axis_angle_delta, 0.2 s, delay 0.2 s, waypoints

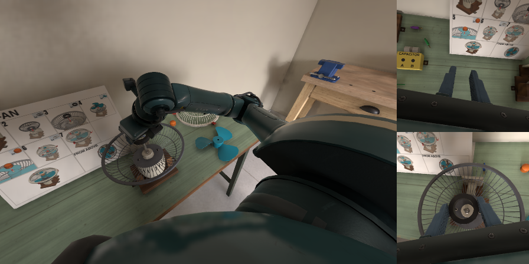R 440 -95 216, 56 19 -81, 32 -95 0, 54. L 484 296 267, 54 -8 -84, -14 -99 0, 27. Base. Head -38 43. Camera 94 -51 506, 57 -45 -69, -62 -78 0

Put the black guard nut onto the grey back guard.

right position: -0.1 -0.1 -2.8; gripper: 4.5
left position: 0.1 0.0 -0.1; rotation: -0.62 0.16 0.77 0.5
base: 0.0 0.0 0.0
head: 0.2 -0.1
